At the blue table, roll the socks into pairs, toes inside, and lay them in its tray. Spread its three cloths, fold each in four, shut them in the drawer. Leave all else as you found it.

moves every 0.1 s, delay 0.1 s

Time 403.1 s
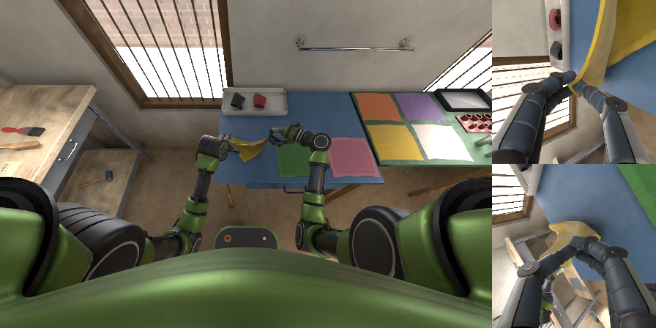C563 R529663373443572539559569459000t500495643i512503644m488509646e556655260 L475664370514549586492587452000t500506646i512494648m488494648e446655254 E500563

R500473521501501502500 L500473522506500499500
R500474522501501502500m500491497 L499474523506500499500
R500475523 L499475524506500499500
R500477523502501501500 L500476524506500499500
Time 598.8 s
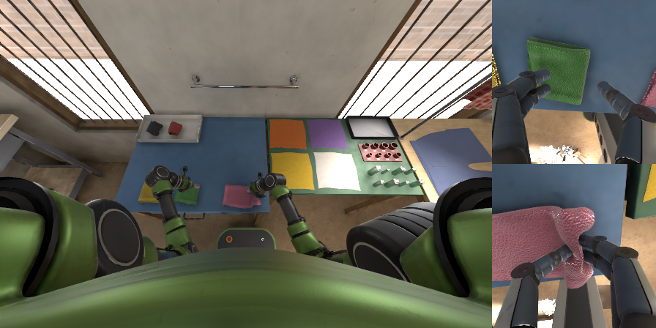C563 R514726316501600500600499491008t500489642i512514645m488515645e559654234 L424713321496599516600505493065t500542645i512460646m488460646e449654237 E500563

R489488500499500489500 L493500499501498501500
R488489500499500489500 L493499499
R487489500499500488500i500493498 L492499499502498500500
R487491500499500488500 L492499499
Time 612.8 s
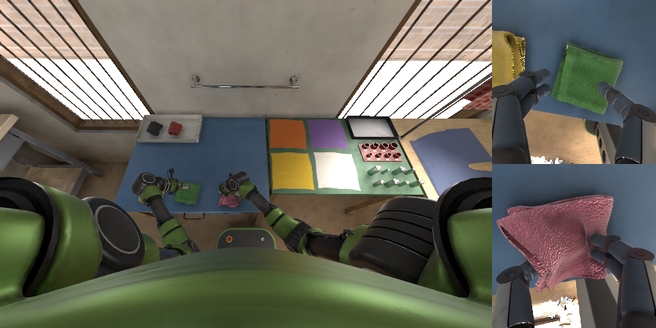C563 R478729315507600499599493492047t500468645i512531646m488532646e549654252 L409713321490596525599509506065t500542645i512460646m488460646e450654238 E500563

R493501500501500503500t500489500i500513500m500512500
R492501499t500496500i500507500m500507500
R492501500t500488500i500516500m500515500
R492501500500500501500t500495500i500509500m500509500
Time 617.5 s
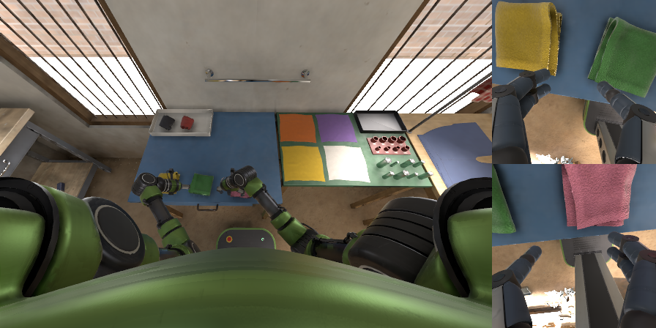C563 R482710311500600500600500497092t500445646i512554647m488555647e555656244 L410714318490596525599509506065t500542645i512460646m488460646e452655235 E500563

B462555501
B462555500
B462554500
B463553501
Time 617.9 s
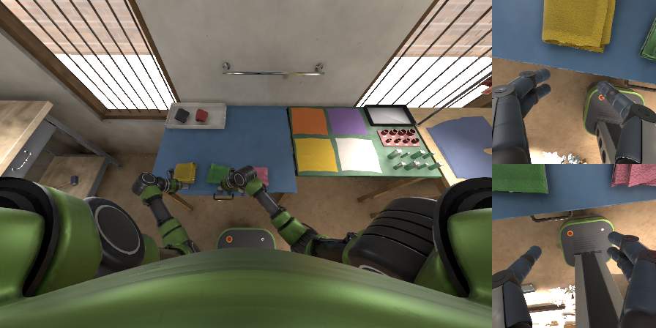C564 R480711311500600500600500498092t500445646i512554647m488555647e553657244 L408715317490596525599509507065t500542645i512460646m488460646e450656235 E500563

B465550501
B468545500
B472540500
B476534501
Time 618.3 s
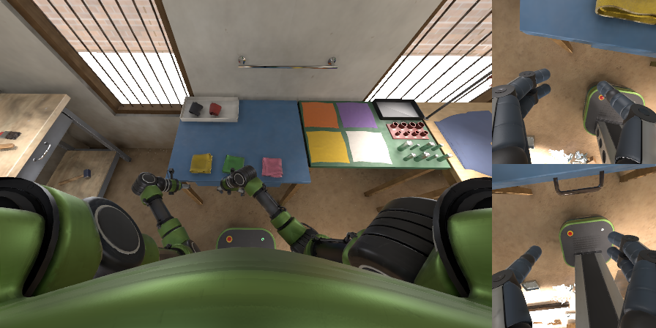C564 R480710311500600500600500497092t500445646i512554647m488554647e553656244 L408714318490596526599508506065t500542645i512460646m488460646e450655236 E500563

B481527501
B487518500
B493510500
hold
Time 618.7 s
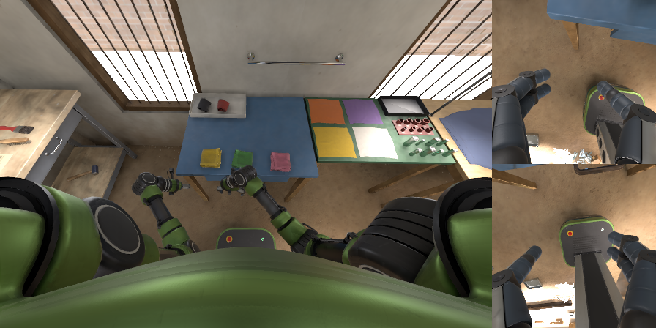C563 R480708319500600500600500495092t500445646i512554647m488554647e552653252 L408711328491596526600508505065t500542645i512460646m488460646e449653245 E500563

hold
hold
hold
hold
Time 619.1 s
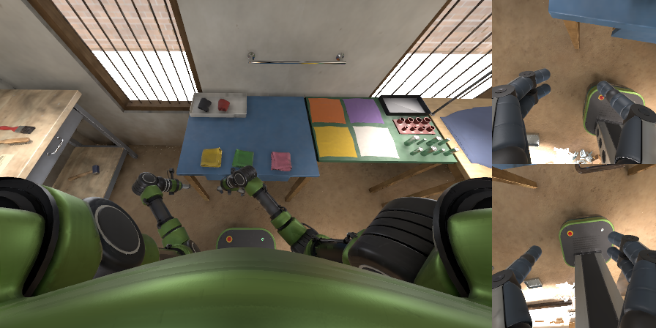C563 R480708320500600500600500495092t500445646i512554647m488554647e552653252 L408711328490596525600509505065t500542645i512460646m488460646e448653244 E500563

hold
hold
hold
hold
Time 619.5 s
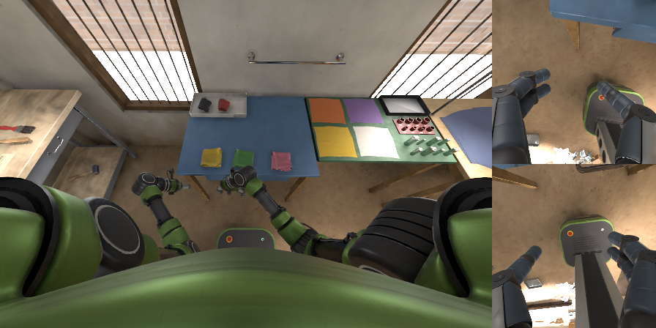C563 R487711311500600500600500498092t500445646i512554647m488554647e561657245 L415715318490596525599508507065t500542645i512460646m488460646e457656236 E500563

R503502499501496498500t500501500i500499500
R505505498502493496500t500504500i500497500m500497500
R507508498502490495500t500503500m500498500
R508509498502489494500t500503500
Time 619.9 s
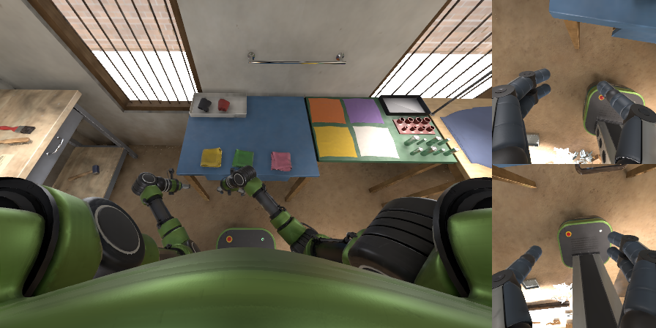C563 R480709319502600501600498499091t500446646i512553647m488554647e551653252 L408711328490596525600509505065t500542645i512460646m488460646e448653244 E500563

R509509499503487493500t500507500i500494500m500494500
R510510499503486493500t500503500i500496500m500496500
R510511499503486493500t500502500m500496500
R510512499503485492500t500503500i500497500
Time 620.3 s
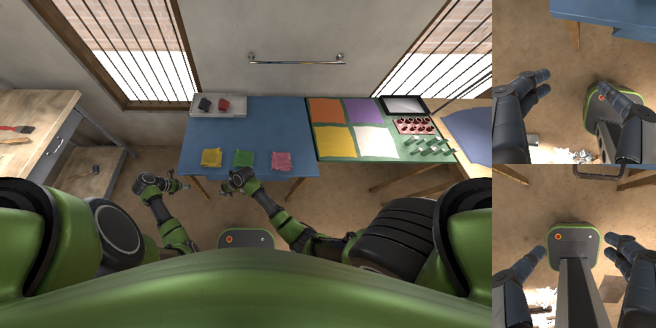C563 R491716311509599505598490516080t500452646i512548647m488549647e559657246 L415715318490596525599509507065t500542645i512460646m488460646e457657236 E500563

R510513499503484492500t500508500i500494500m500495500
R510513499503484491500t500504500i500496500
R510513500503484491500t500501500m500496500
R510513501504483491500t500503500i500497500
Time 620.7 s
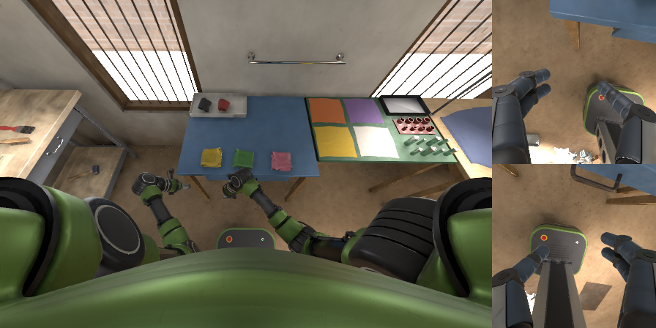C563 R494720311517598511592480533071t500457646i512544647m488546647e558657247 L415715318490596525599509507065t500542645i512460646m488460646e457657236 E500563

R510514502504482491500t500501500m500497500
R510515501504482491500t500503500
R510515501504482490500t500508499i500494499m500494499
R509515501504482490500t500504500i500495500m500495500
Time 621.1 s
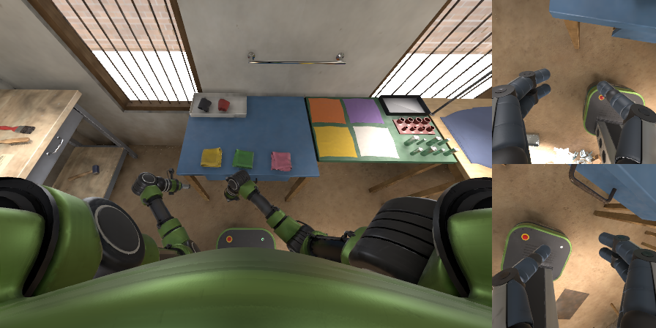C563 R498725312525595520580468551067t500458646i512541647m488543647e557657248 L415715318490596525599509507065t500542645i512460646m488460646e457657236 E500563

R509515502505482491500t500501500i500499500m500499500
R508515503507482493500t500504500i500497500m500496500
R508515504509482494500t500501500
R509516504510483495500t500504500i500497500
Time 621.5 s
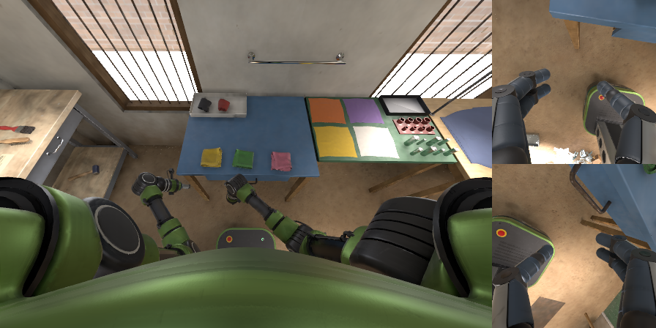C563 R501731314529590532563457564058t500463646i512538646m488539647e557657248 L415715318490596525599509507065t500542645i512460646m488460646e457657236 E500563

R509516505511483495500t500501500i500497500m500497500
R508516506511483495500t500503500
R508515508511483495500t500508498i500495499m500494499
R508515509511483496500t500501500i500499500m500499500
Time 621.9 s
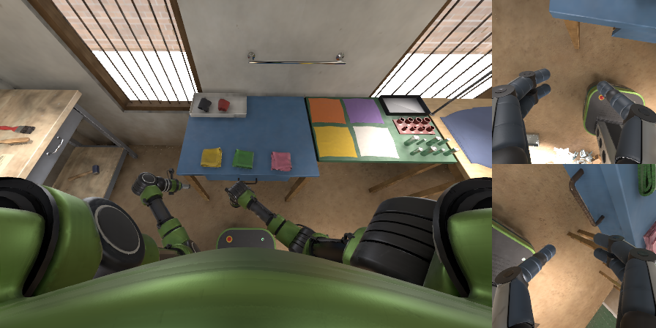C563 R503736316526583549546445569052t500466645i512534646m488535647e559657246 L415715318490596525599509507065t500542645i512460646m488460646e457657236 E500563

R508515509511484496500t500504500i500496500m500496500
R507514510510484496500t500499501i500498501
R507514510510485496500t500503500i500498500
R507514511510485496500t500501500i500498500m500497500
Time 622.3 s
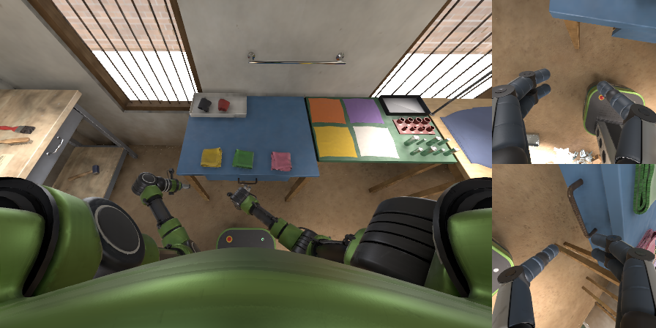C563 R506741320519575564529434569044t500470645i512531646m488531646e561657244 L415715318490596525599509507065t500542645i512460646m488460646e457657236 E500563

R506514510509486496500t500504500i500497500
R506513510509487496500t500501500m500498500
R505512510508487497500t500503500i500498500m500498500
R505511510508488497500t500500501i500498500
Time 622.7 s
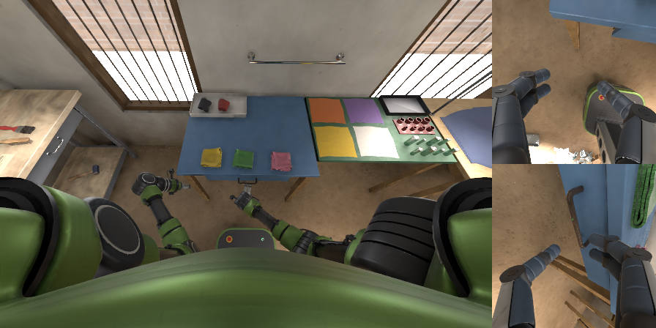C563 R507746325511566574514425565039t500473645i512528646m488528646e562657244 L415715318490596525599509507065t500542645i512460646m488460646e457657236 E500563

R504510510507489497500t500504500i500497500m500497500
R504509509507490497500t500499500i500499500m500499500
hold
R502502502
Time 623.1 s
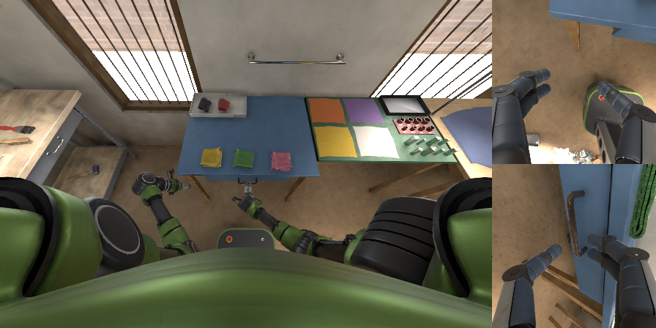C563 R509750329502559581502419559034t500475646i512526646m488526646e561657244 L415715318490596525599509507065t500542645i512460646m488460646e457657236 E500563

R501500500501499500500
hold
hold
R500503504t500501500
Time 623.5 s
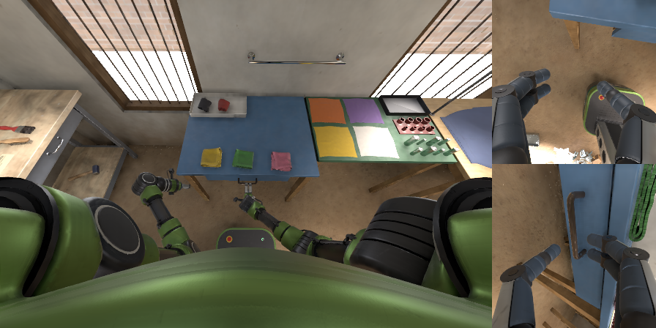C563 R509751329500557582500418557037t500472645i512526646m488526646e561657244 L415715318490596525599509507065t500542645i512460646m488460646e457657236 E500563

R500506509t500505499i500497500m500497500
R500509515t500503500i500498500m500498500
R500511517t500507498i500494499m500494499
R499512518t500501500i500498500m500498500
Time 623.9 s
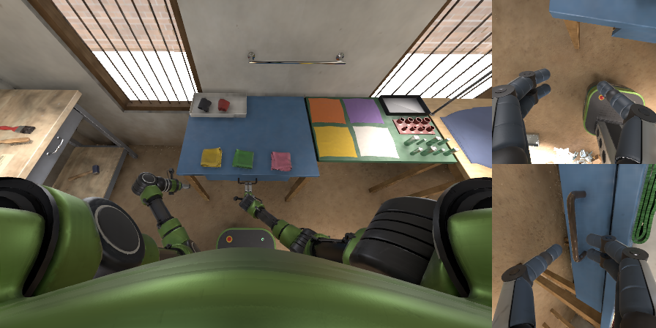C563 R509753332500557582500418557032t500475645i512524646m488524646e559657246 L415715318490596525599509507065t500542645i512460646m488460646e457657236 E500563

R499512518t500506498i500495499m500495499
R500511516t500500501i500499501m500499501
R500510513t500506499i500495499m500495499
R500506508t500497502i500501501m500501501
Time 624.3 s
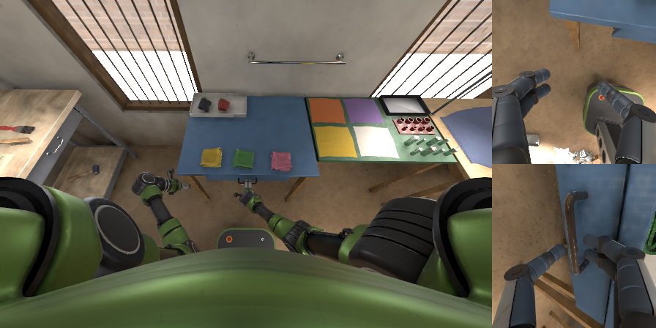C563 R509757339500557582500418557024t500480644i512520646m488520646e553656253 L415715318490596525599509507065t500542645i512460646m488460646e457657236 E500563

Rt500498501
hold
Rt500504500i500496500m500496500
Ri500495500m500495500
